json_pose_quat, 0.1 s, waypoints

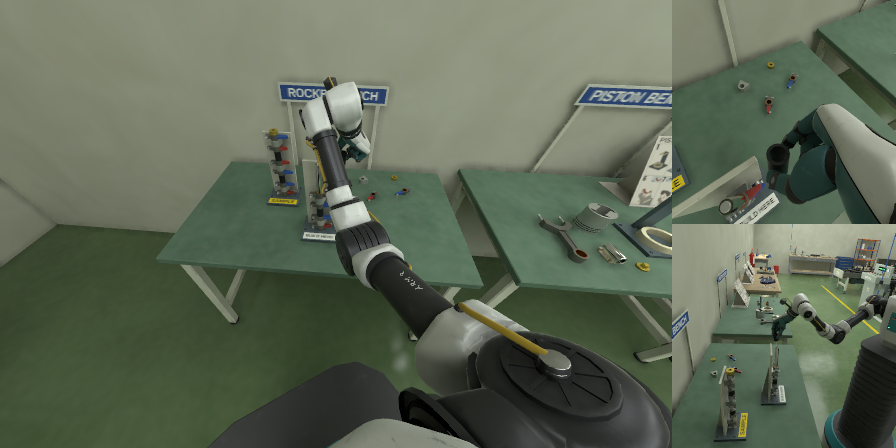R 643 -348 346, 41 23 -88, 7 -97 -22, 12, tips 16 28 124, 16 63 125, 7 45 62, -10 43 56, -22 41 51. Base. Head -26 44. Camera 86 -40 702, 62 -32 -72, -44 -90 2
{"arm": {"position": [0.643, -0.348, 0.346], "rotation": [0.115, -0.971, -0.013, -0.211], "gripper": 0.012, "thumb": [0.016, 0.028, 0.124], "index": [0.016, 0.063, 0.125], "middle": [0.007, 0.045, 0.062], "ring": [-0.010, 0.043, 0.056], "little": [-0.022, 0.041, 0.051]}, "base": [0.000, 0.000, 0.000], "head": [-0.459, 0.762]}

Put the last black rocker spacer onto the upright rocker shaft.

{"arm": {"position": [0.665, -0.303, 0.366], "rotation": [0.000, -0.952, 0.194, -0.237], "gripper": 0.000, "thumb": [0.019, 0.050, 0.117], "index": [0.019, 0.043, 0.118], "middle": [0.007, 0.045, 0.063], "little": [-0.021, 0.041, 0.052]}, "head": [-0.457, 0.762]}
